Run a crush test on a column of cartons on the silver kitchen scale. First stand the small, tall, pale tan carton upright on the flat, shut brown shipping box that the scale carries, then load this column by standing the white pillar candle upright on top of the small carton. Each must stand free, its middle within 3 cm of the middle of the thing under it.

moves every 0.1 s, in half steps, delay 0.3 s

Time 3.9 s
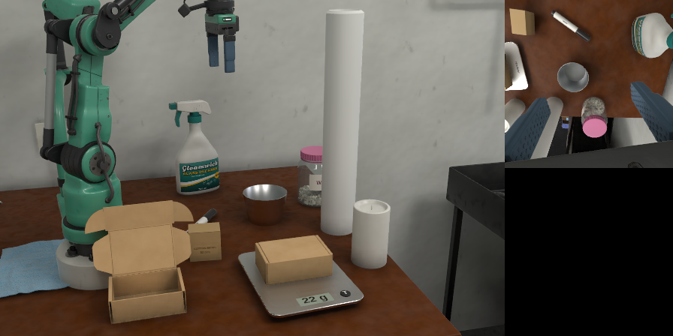C519 R482545522500600500460500592076

hold
R497512488500502500500
R495532472500504500500
R492552454500508500500
R490564442500510500495
R490570435500512500500
R489572433500512500492
R489572433500512500500
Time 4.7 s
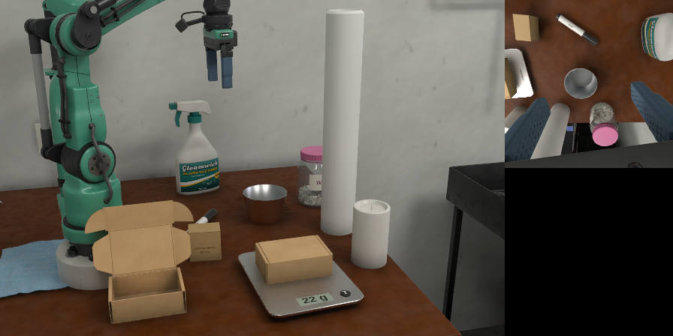C519 R480555513500600500465500594071

R489572433498512501492
R489574433498512501500
R489572438500510500500
R489574438500510500500
R490574437498512501500
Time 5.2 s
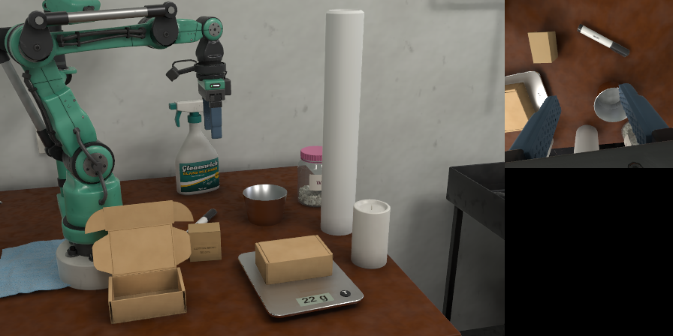C519 R477575495500600500476500597055

R490572442498512501500
R490570448500510500500
R492564458500508500500
R496550474500508500500
R499532486
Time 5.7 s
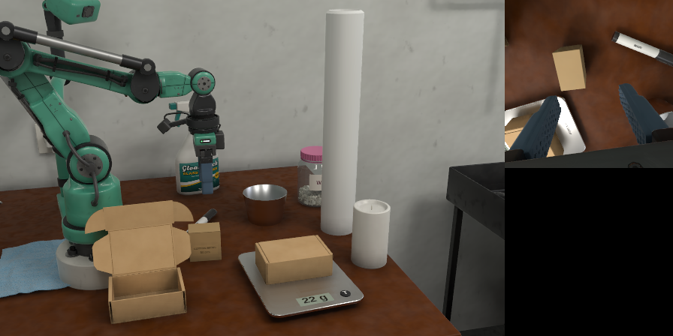C519 R474595479500600501486499599055

hold
R499502498
R500500500
hold
R501512502
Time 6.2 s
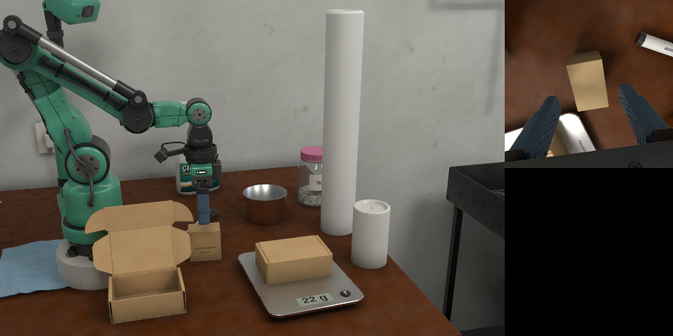C519 R474602475500600501489499599055

R498532501500502500497
R498546501
R500548500
R500544500
R500538500500500500497
R500526500
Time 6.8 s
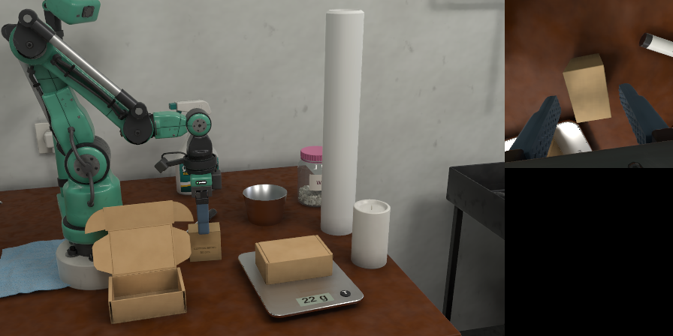C519 R473610475500600501490499599055

R500512500498500501497
hold
R498500501500500500497
hold
R500500500500500500497
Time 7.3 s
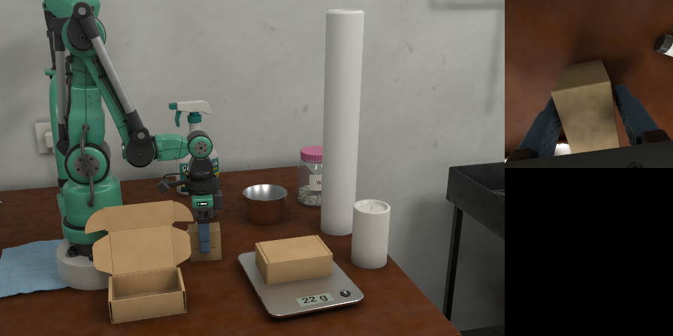C519 R473617475500600500490500599046

hold
R500500500500500500497
hold
R500498500500500500497
hold
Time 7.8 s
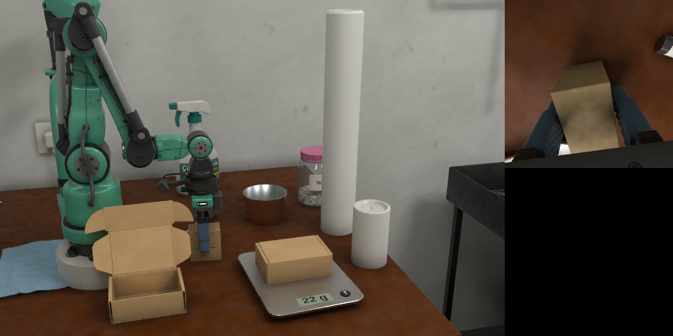C519 R473617475500600500490500599037

R500500500
hold
hold
R504474499
R507446497
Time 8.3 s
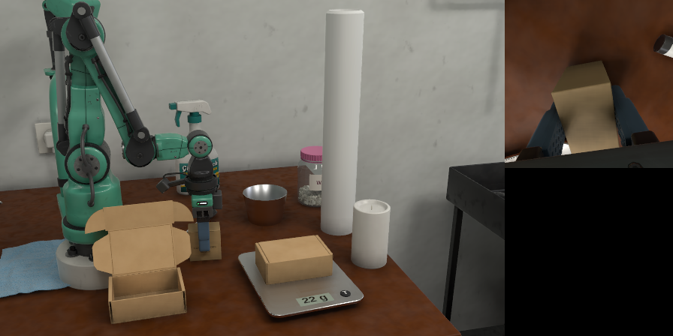C519 R473617475500600500490500599036

R518426491
R531420481
R549428472
R563446464
R576468459
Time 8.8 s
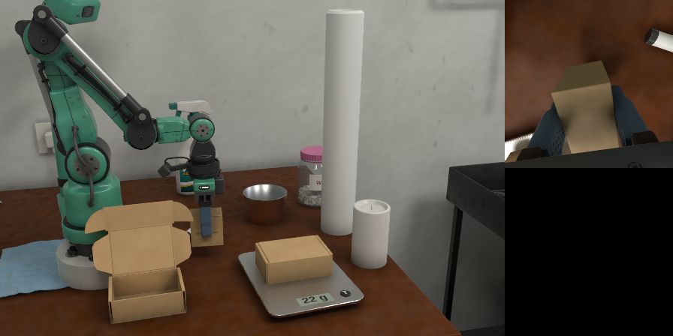C519 R476605474500600500490500599036

R582484457
R585494454
R583500454
R571504461
R559506468
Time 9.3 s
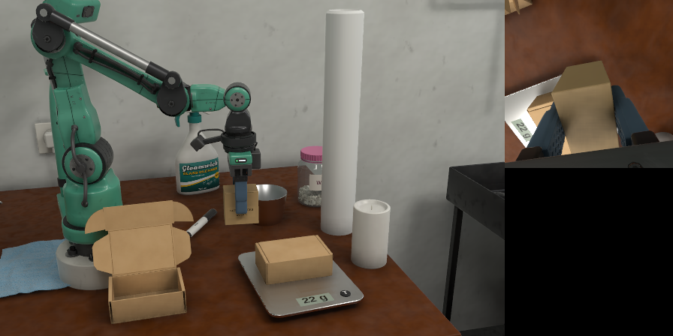C519 R495594464500600500490500599036

R543508479
R528510485
R514508492
hold
hold
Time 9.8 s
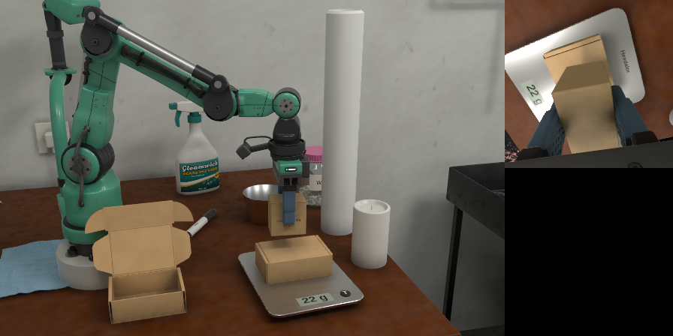C519 R511596455500600500490500599036

hold
R500514500
R500530500
R500528500
R500518500
R500512500
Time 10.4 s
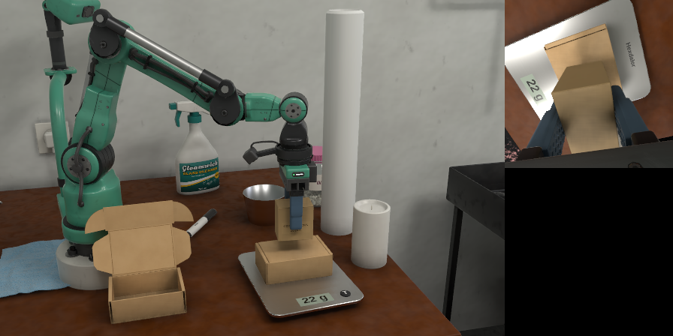C519 R512598454500600500490500599036

R500508500500500500540
hold
hold
hold
hold
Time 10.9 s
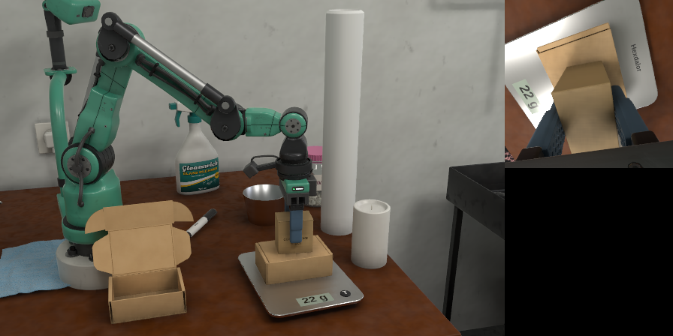C519 R512603454500600500490500599036

hold
hold
hold
R505474502
R513448506
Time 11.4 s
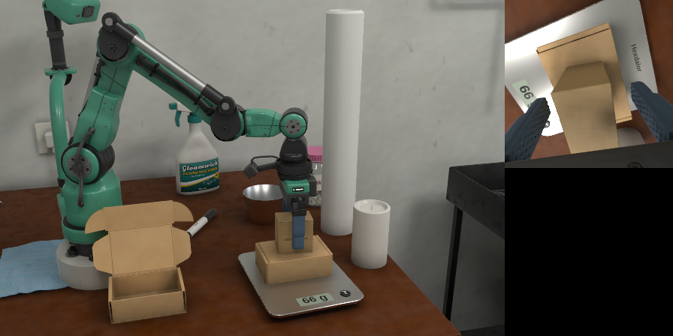C519 R512603454500600500490500599076

R536440516502500493500
R562446527501500487500
R580462535502500484500
R587480537502500484500
R590494538502500482500
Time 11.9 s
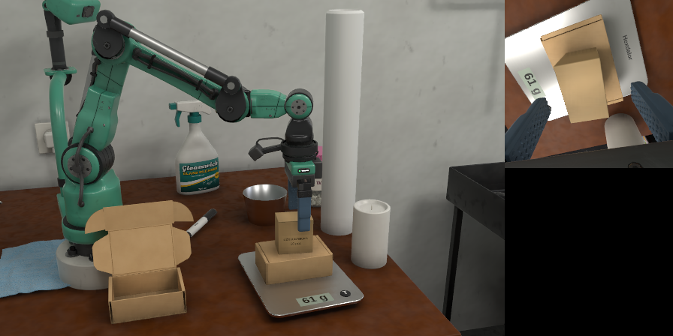C519 R518592457503600500490500599076

R585502535502500484500
R567508528501500487500
R546512518500500489500
R525510509
hold
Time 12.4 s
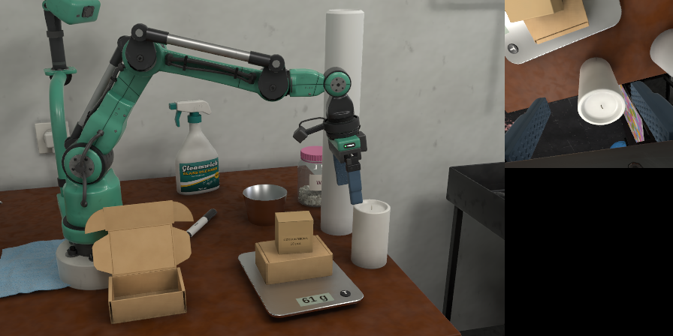C519 R540589466517599502490500599076

hold
hold
R504524500
R511548500
R513560501
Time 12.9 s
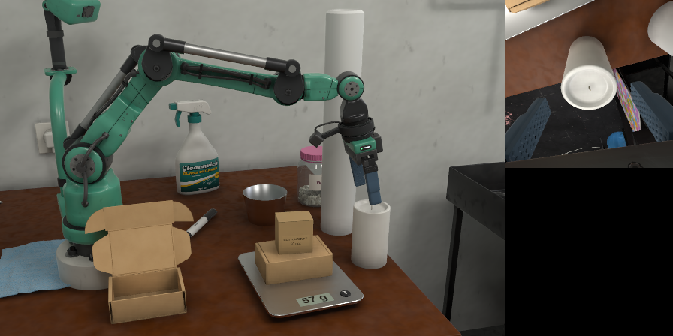C519 R545590468521598502490500599076

R512556502
R509548501
R507536502
R504518500
R502506499
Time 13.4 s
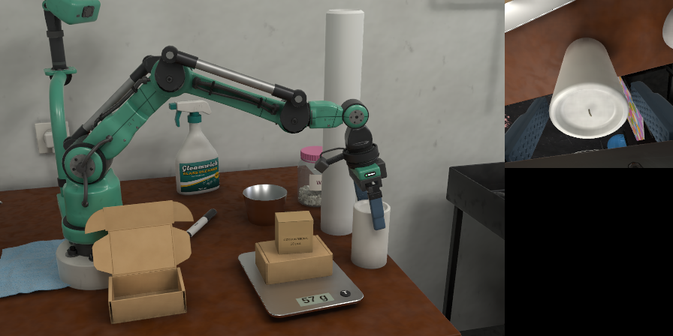C519 R548604468521598502490500599076

hold
R500500500500500500460
R500500500500500500460
R500500500500500500460
hold
R500500500500500500490
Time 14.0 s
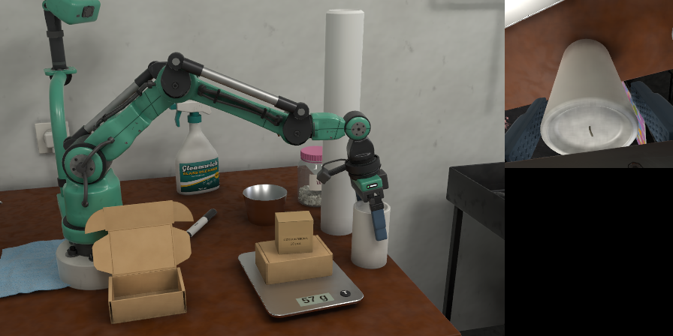C519 R548607468521598502490500599076

R500500500500500500490
R500500500500500500490
R500500500500500500490
hold
hold
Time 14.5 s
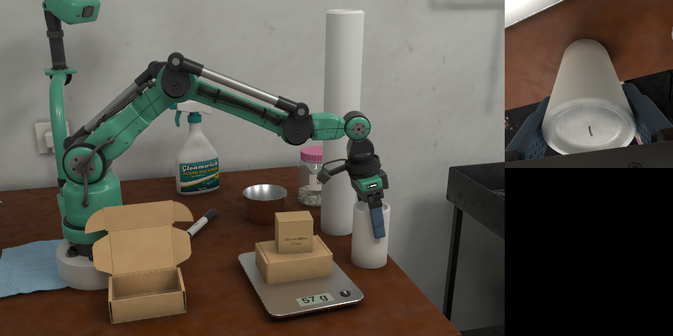C519 R548606468521598502490500599059

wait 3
R498472501
R497442499
R493414498
R487394494
R477390490
R464398486
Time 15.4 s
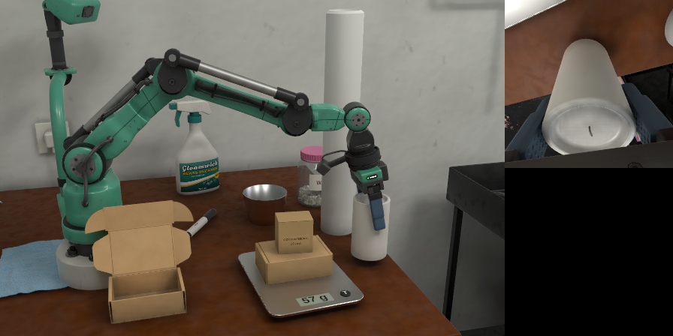C519 R548599468521598502490500599059

R444412479
R426434471
R411464464
R403486461
R416500466
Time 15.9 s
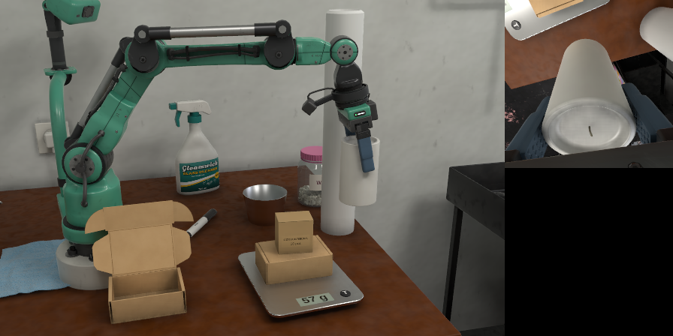C519 R538572464521598502490500599059

R434504474
R454508482
R471510488
R484506493
hold
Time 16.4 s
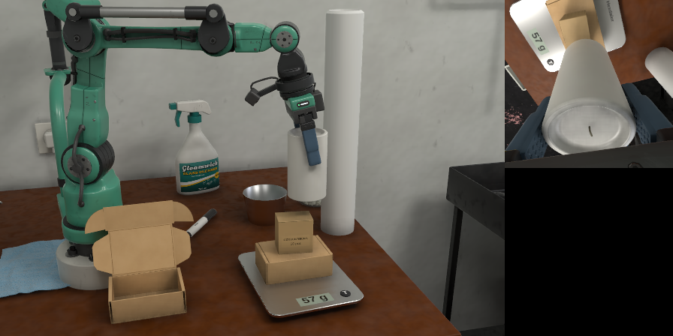C519 R516570456521598502490500599059

hold
hold
R500516500
R500530500
R500528500
R500516500
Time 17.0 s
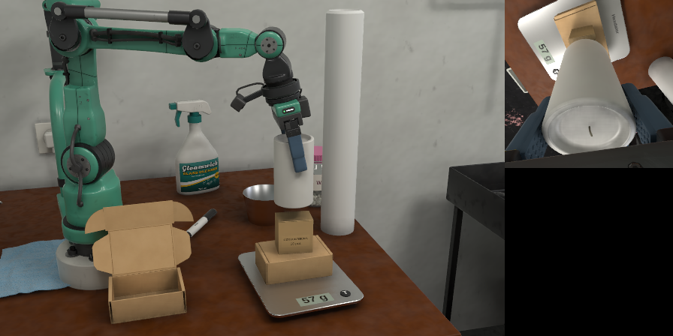C519 R513572454521598502490500599059

R500508500
R500508500500500500517
hold
hold
hold
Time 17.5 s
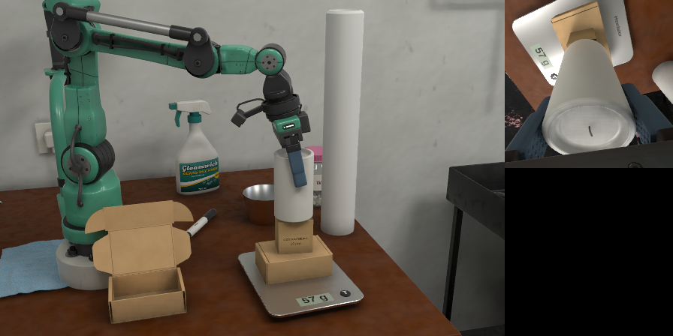C519 R513578454521598502490500599059

hold
hold
hold
hold
R496476500
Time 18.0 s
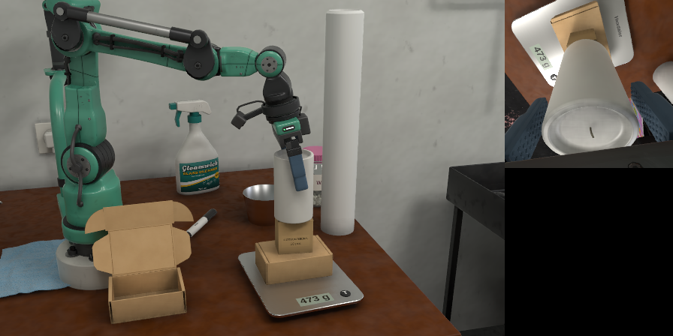C519 R513578454521598502490500599076

R488448498
R484428498
R482422498
R485428500
R487440499
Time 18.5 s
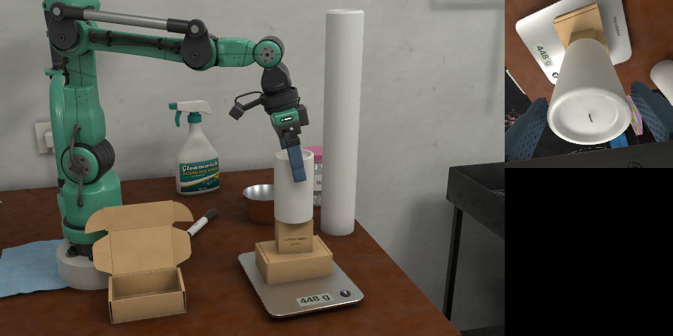C519 R512571454521598502490500599076

R493466498
R497490499
hold
R500500500
hold
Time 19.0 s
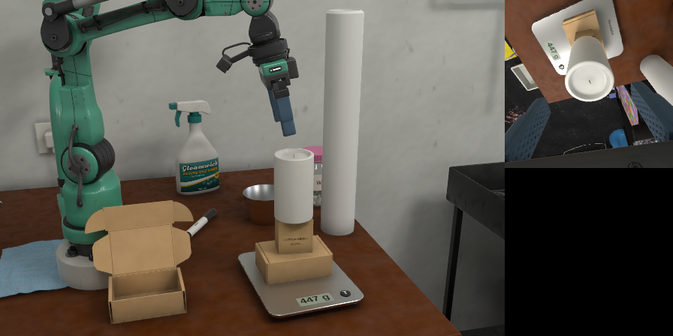C519 R509556454521598502490500599076

hold
hold
hold
hold
hold
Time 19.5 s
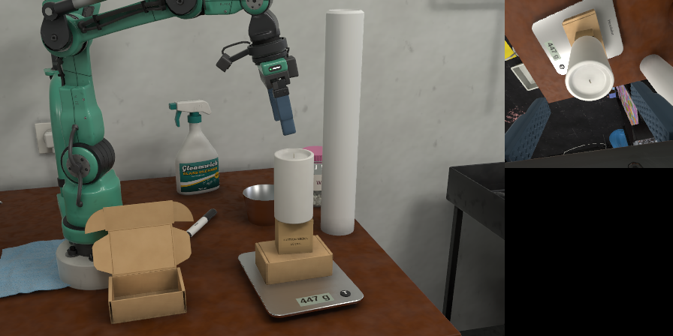C519 R509556454521598502490500599076

hold
hold
hold
hold
hold
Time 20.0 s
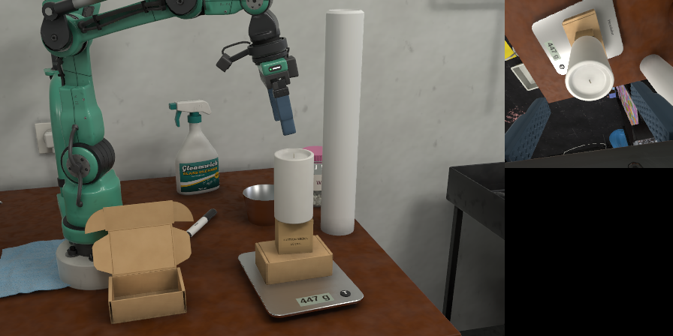C519 R509556454521598502490500599076

done
